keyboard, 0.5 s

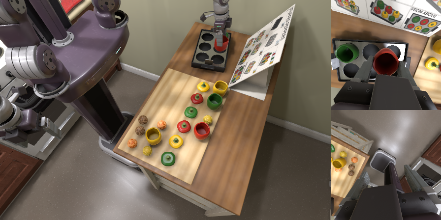R -417 530 218, 0 100 -1, -97 0 -26, 94. L 259 699 828, 18 98 -9, -40 -1 -92, 64. Base. Camera 846, -5 86 50, 100 6 0

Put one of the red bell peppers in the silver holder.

R> w1 L> d14 f28 w46 q2 x3
